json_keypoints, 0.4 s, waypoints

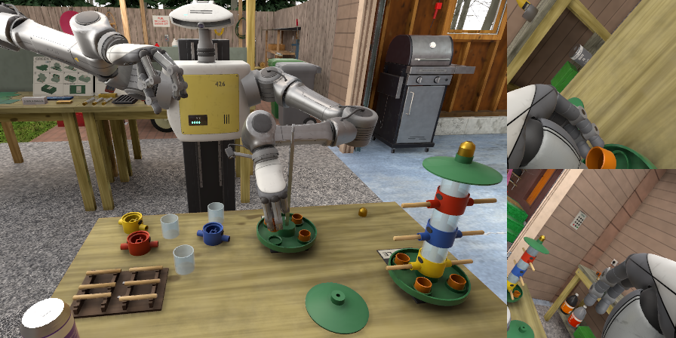R 582 -112 384, 35 36 -86, 60 62 50, 60, tips 12 13 134, 26 89 136, 7 89 135, -11 43 72. L 622 115 88, -1 21 -98, -100 8 2, 21, tips 15 -31 134, 26 -69 135, 7 -69 135, -11 -47 60. Base. Camera 1238 -65 513, -89 19 -41, 20 98 1
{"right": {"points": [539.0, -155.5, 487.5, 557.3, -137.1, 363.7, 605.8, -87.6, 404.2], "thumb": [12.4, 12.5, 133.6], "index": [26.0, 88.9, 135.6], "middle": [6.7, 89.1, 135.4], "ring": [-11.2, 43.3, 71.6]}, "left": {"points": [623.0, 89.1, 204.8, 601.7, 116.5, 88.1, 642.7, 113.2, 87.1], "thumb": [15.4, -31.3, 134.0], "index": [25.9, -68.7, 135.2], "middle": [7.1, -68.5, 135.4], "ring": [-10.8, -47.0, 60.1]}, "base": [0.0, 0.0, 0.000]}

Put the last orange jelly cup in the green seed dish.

{"right": {"points": [538.9, -155.5, 487.6, 557.2, -137.2, 363.7, 605.7, -87.6, 404.3], "thumb": [12.6, 13.3, 133.8], "index": [25.9, 89.1, 135.6], "middle": [6.7, 89.7, 135.4], "ring": [-11.1, 43.2, 71.7]}, "left": {"points": [627.0, 91.6, 182.9, 615.6, 118.2, 65.7, 641.8, 116.3, 65.7], "thumb": [16.5, -43.8, 130.9], "index": [24.7, -62.6, 133.4], "middle": [6.8, -63.0, 133.2], "ring": [-10.8, -47.1, 60.1]}, "base": [0.0, 0.1, 0.000]}
